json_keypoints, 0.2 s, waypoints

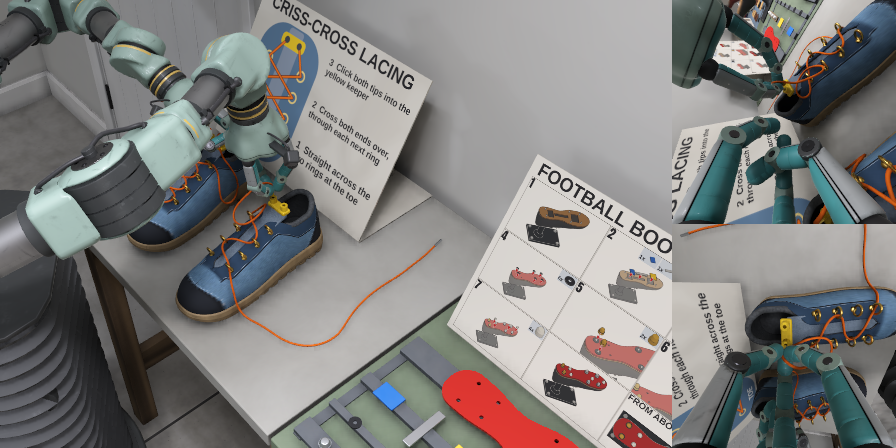R 564 94 147, 15 5 -99, -99 -5 -15, 0, tips 0 -9 147, 5 4 145, -4 4 146. L 518 173 154, 65 -62 -44, -76 -45 -48, 22, tips 0 -28 103, 12 -7 147, -12 -7 147. Base. Camera 543 -878 1000, 9 71 -70, 99 -13 0
{"right": {"points": [545.6, 87.9, 265.9, 573.8, 94.6, 149.0, 554.0, 93.7, 145.9], "thumb": [0.0, -9.0, 147.4], "index": [5.3, 4.4, 145.4], "middle": [-4.4, 4.1, 145.7]}, "left": {"points": [440.9, 247.6, 207.2, 502.6, 163.8, 143.9, 534.0, 182.3, 163.7], "thumb": [0.0, -28.4, 102.5], "index": [12.0, -6.8, 146.7], "middle": [-12.3, -7.0, 147.0]}, "base": [0.0, 0.0, 0.000]}

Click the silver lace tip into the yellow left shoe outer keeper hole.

{"right": {"points": [545.7, 87.3, 265.4, 574.2, 94.1, 148.6, 553.9, 93.2, 145.4], "thumb": [0.0, -2.4, 143.5], "index": [-0.1, -1.1, 141.4], "middle": [-0.1, -0.4, 142.2]}, "left": {"points": [440.8, 247.5, 207.3, 502.6, 163.8, 144.0, 533.9, 182.2, 163.8], "thumb": [0.0, -28.4, 102.6], "index": [12.4, -6.6, 146.2], "middle": [-12.5, -6.4, 146.4]}, "base": [-0.1, 0.0, -0.001]}
